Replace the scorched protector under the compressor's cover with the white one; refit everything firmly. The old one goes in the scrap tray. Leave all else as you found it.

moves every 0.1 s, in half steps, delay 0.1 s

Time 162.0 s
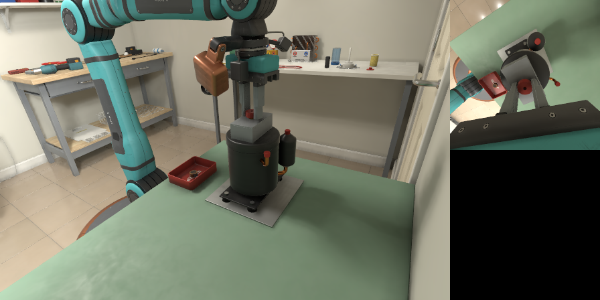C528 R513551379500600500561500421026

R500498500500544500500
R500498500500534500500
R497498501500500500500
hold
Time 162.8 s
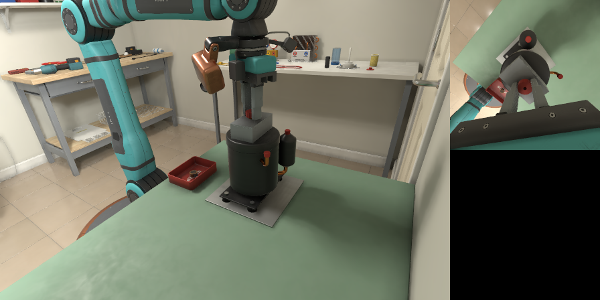C528 R513551379500600500548500412026

hold
hold
hold
hold
R499484502
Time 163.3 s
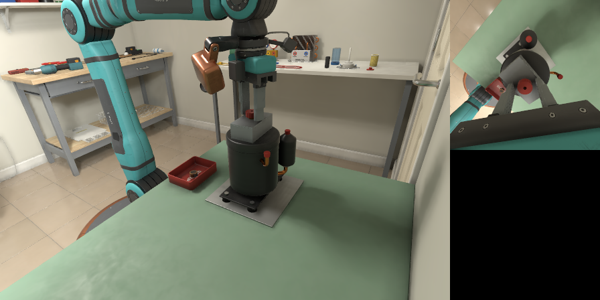C528 R513551379499600500549500413044

R499464502
R497444501497482496500
R496434503493458492500
R490434506489432487500
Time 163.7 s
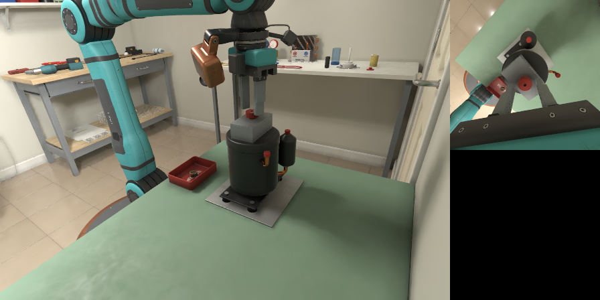C528 R513545379500600499554499416044

R485438510484418484500
R479446513481410485500
R474454518476408486500
R470460520474410490500
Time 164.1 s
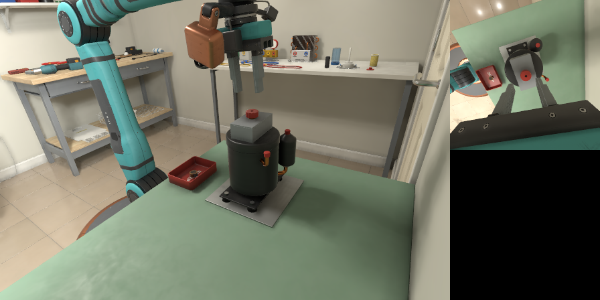C528 R511535381511599493586487451044

R464464523473412491500
R463468525474424492500
R464476523478440494500
R471484518486460497500
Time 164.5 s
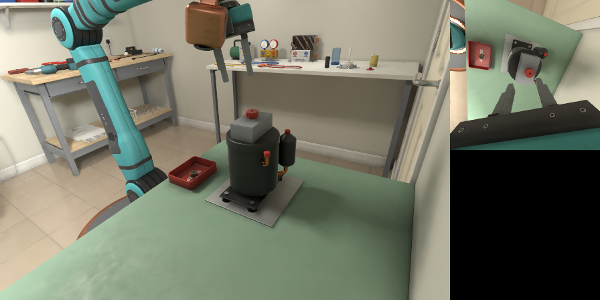C528 R505529385522597486598478502044

R483490509492480498500
R494496503
hold
hold
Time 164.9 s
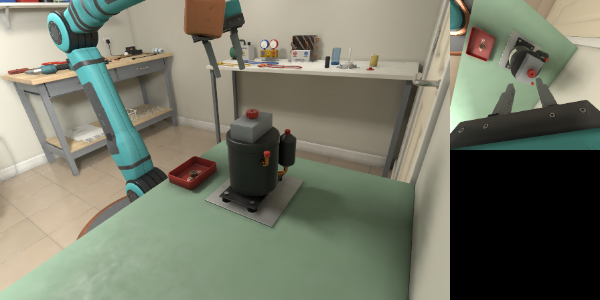C528 R503528386525596484596478515044

hold
hold
hold
hold
